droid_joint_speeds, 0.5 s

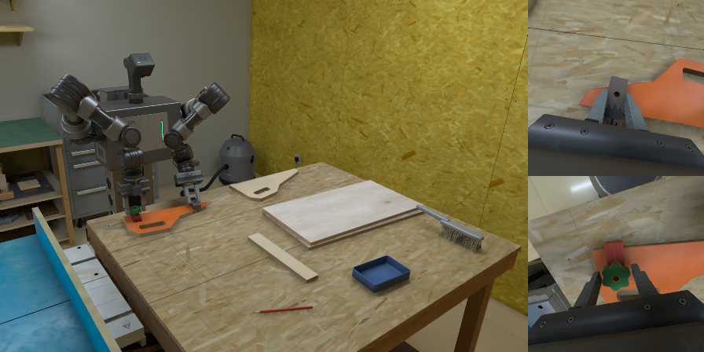R joints 130 18 -140 124 -42 14 -172, 444 -201 56, 0 0 -100, 6 100 0, 53. L joints 117 -8 -124 131 -68 -36 37, 472 38 42, 64 -13 -76, -20 -98 0, 30. Torso joints 654. Base. Camera 1880 -760 808, -71 59 -38, 63 78 4

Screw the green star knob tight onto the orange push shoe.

[0.00, 0.01, 0.01, 0.02, 0.00, -0.03, 0.00, 0.67, 0.01, 0.00, 0.01, 0.00, 0.00, 0.01, 0.00, 1.00, 0.000, 0.000, 0.000, 0.000]
